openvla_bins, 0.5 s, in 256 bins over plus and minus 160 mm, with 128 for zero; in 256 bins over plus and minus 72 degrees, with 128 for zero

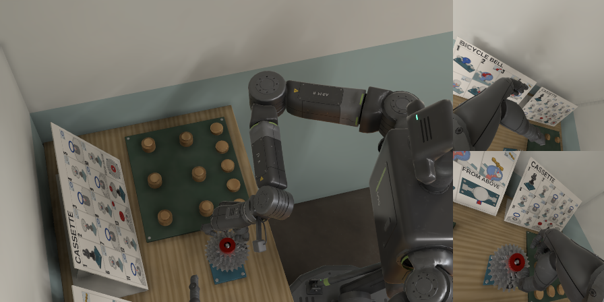R -2 219 1673, -3 53 85, -99 -14 6, 28, tips 16 17 107, 16 77 108, 6 43 74, -10 41 66, -21 39 60. L -111 295 1328, -35 -57 74, 80 -60 -8, 96, tips 15 12 123, 21 -106 124, 4 -106 125, -13 -107 122, -28 -104 102. Base. Camera 1703, 1 -52 -85

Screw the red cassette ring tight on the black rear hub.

110 88 125 126 97 122 75 128 128 128 128 128 128 128 128 128 128 128 128 128 128 128 128 128 128 128 128 128 255 128 128 128 128 128 128 128 128 128 128 128 128 128 128 128 128 128 128
